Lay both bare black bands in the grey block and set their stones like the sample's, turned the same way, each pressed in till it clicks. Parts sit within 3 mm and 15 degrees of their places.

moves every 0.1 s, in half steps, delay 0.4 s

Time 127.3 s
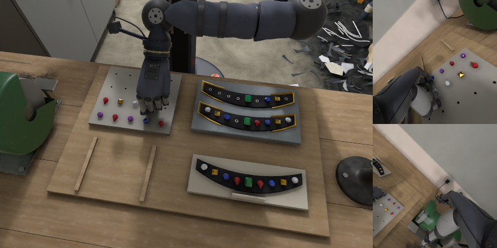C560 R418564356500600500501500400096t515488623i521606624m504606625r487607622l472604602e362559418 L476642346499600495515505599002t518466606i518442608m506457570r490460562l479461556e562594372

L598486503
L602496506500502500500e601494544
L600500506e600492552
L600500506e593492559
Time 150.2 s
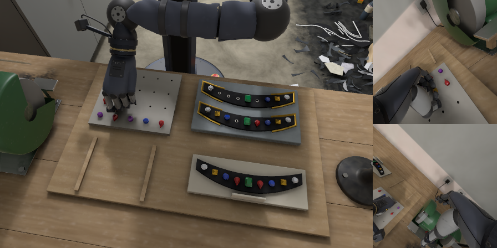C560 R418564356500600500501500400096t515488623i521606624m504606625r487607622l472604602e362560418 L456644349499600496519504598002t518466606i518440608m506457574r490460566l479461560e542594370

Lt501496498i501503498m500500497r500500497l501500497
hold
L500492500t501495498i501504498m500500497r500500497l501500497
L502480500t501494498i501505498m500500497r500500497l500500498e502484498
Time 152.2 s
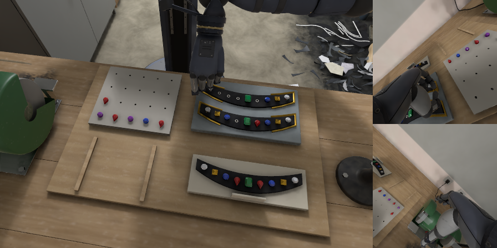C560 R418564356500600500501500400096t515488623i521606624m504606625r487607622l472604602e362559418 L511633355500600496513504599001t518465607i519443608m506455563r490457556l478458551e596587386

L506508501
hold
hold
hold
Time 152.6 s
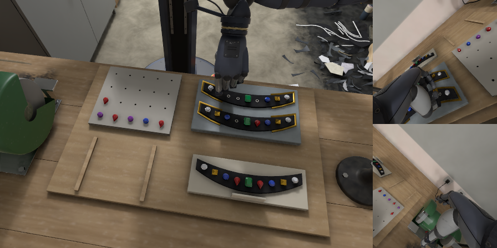C560 R418564356500600500501500400096t515488623i521606624m504606625r487607622l472604602e362559418 L521636356500600496512504599001t518465607i519443608m506455563r490457556l478458551e605588393

hold
L500500500
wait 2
L500510500
L500520500500502502500
L500518500
L500514500
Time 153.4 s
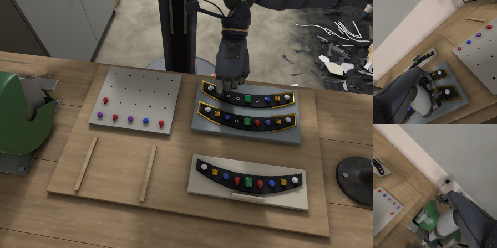C560 R418564356500600500501500400096t515488623i521606624m504606625r487607622l472604602e362559418 L521636356500600497512503599001t518465607i519443608m506455563r490457556l478458551e605588393

L500512500
L500510500
hold
hold
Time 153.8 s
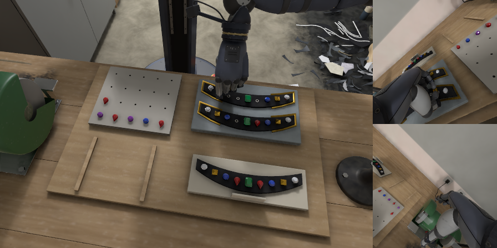C560 R418564356500600500501500400096t515488623i521606624m504606625r487607622l472604602e362559418 L521640355499600497512504599001t518465607i519443608m506455563r490457556l478458551e605590394

L500510500t501492496i501508496m500500501r499500501l500500501
L500518500t502487493i502512493r499501501
L500522500t503483490i503516490
L500526500t503482491
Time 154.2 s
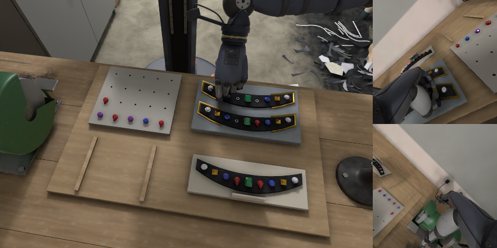C560 R418564356500600500501500400096t515488623i521606624m504606625r487607622l472604602e362559418 L521641355499600496512504599001t518465606i519443608m506455563r490457556l478458551e605591394

L500526500t502482491r500499499
Lm500500499l501500499
hold
L500524500504500499500
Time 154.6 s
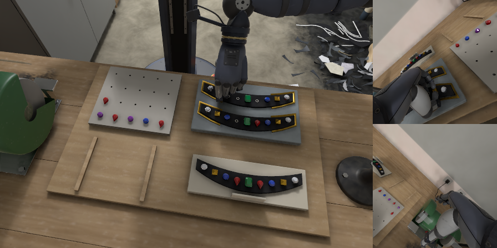C560 R418563356500600500501500400096t515488623i521606624m504606625r487607622l472604602e362559418 L521642355499600495512505599001t518466605i519443607m506455563r489458557l478458552e605592395

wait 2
L500512500
L500502500t502487494i502513493
L500500500t500496498i500505498
Lt500501499i500499499
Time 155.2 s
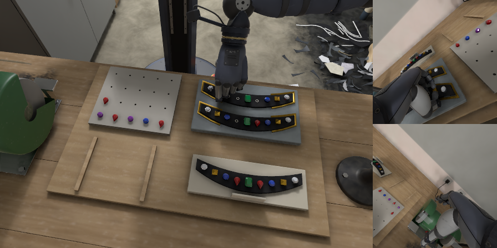C560 R418563356500600500501500400096t515488623i521606624m504606625r487607622l472604602e362559418 L521642355499600495512505599002t518466605i519442607m506455563r490457556l478458551e605592395

Lt500503501i500498500
Lt500503500i500497500
Lt500501500i500498500
Li500497500m500501504r500501502l500501501
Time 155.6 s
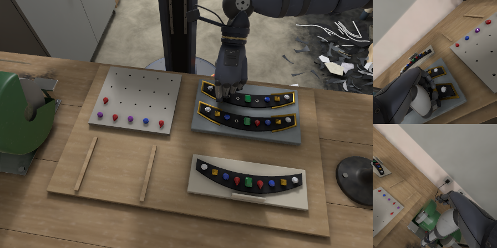C560 R418564356500600500500500400096t515488623i521606624m504606625r487607622l472604602e362559418 L521642355499600497512503599002t517466605i518443608m506455563r490457556l478458551e605591394

Lt501500500m500501506r500502506l500502505
L500498500t500501501m500500506r500501504l500501504
L500490500i499499500m500500506r500503504l501502504
L496478499m500500505r500502504l501501504
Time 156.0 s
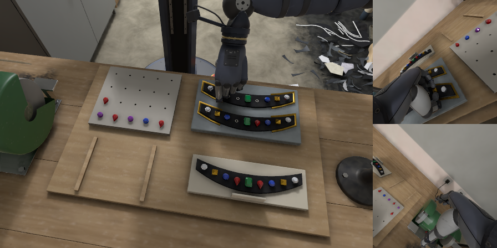C560 R418564356500600500501500400096t515488623i521606624m504606625r487607622l472604602e362559418 L521642355499600497512503599005t517468605i519440607m506455563r490457556l478459551e605591394

L478466499m500501504l501500504e483482479
L454460498t500502500i500498500m500500502e457478458
L424472496498502500500r500500502e431484440
L402486493m500500501l500500501
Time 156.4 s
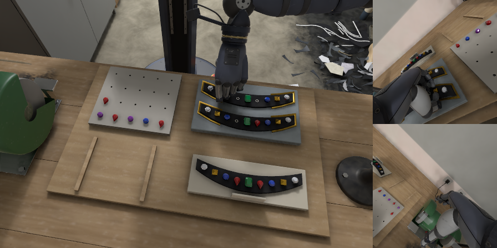C560 R418564356500600500501500400096t515488623i521606624m504606625r487607622l472604602e362559418 L521639355499600497512503599007t517469606i518438608m506456572r490460562l479461557e605590394

L392494491r500499501
L392498493
L392500495498502502500e393502457
L392500493e391500467
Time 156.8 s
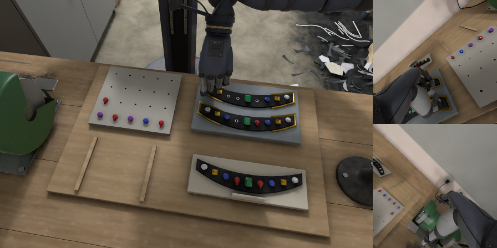C560 R418564356500600500501500400096t515488623i521606624m504606625r487607622l472604602e362560418 L505633354499600496513504599009t517471606i518436608m507456574r490460565l479461559e590587382

L392500493e392502475
L392500493498502500500e393500483
L394500494e394498492
L396500494498502502500e403502499
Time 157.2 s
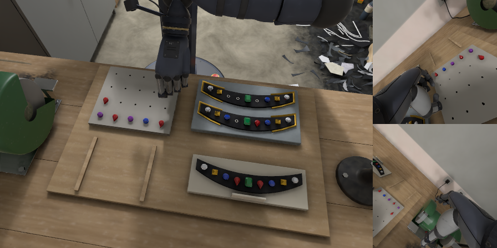C560 R418564356500600500501500400096t515488623i521606624m504606625r487607622l472604602e362559418 L481633353499600495514505599009t517471606i518436608m507456574r490460566l478461560e566588372

L410504494e417506505
L428510494498502502500e434502507
L456516496e459506507
L480516499498500502500
